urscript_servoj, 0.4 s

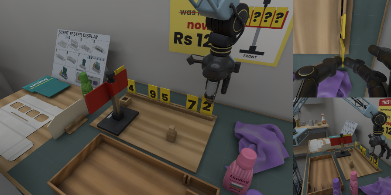R joints 34 50 18 81 -15 47 -26, 804 -309 970, 8 2 -100, 97 21 8, 0, tips 0 -11 175, 30 63 178, 0 11 176, -30 62 178. Torso joints 575. Camera 262 -505 1349, 58 58 -57, 68 -73 -5
servoj([0.5994, 0.8800, 0.3066, 1.4098, -0.2587, 0.8236, -0.4505])
rq_move(255)
set_thumb([0.000, -0.011, 0.175])
set_index([0.030, 0.063, 0.178])
set_middle([0.000, 0.011, 0.176])
set_ring([-0.030, 0.062, 0.178])
set_torso([0.575])

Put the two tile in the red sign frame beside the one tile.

servoj([0.6011, 0.7802, 0.3119, 1.3939, -0.2208, 0.9306, -0.4266])
set_thumb([0.000, 0.000, 0.170])
set_middle([0.000, 0.000, 0.171])
set_ring([-0.030, 0.063, 0.178])
